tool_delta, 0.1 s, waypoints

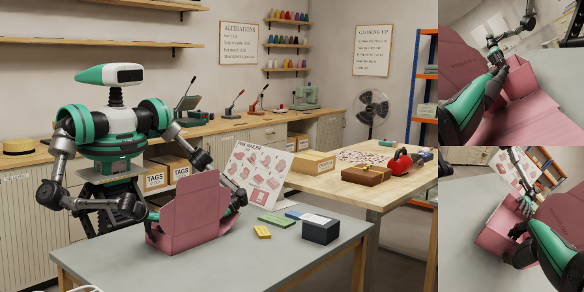R -218 677 1514, 16 98 14, 70 -21 68, 33, tips 15 24 124, 24 72 126, 7 72 125, -10 39 65, -22 39 58. L -56 718 1675, -46 86 -22, 62 50 61, 28, tips 51 -105 74, 27 -144 97, 4 -153 102, -17 -145 97, -40 -123 83. Base. Camera 726, 0 21 98, 100 -1 0

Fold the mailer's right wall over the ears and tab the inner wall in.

R500500504502501500498t500500500i500497500m500498500r500501505l501500501 L501504507499501499501t499500501i500501501m500500500r500500499l500500501 B500500500
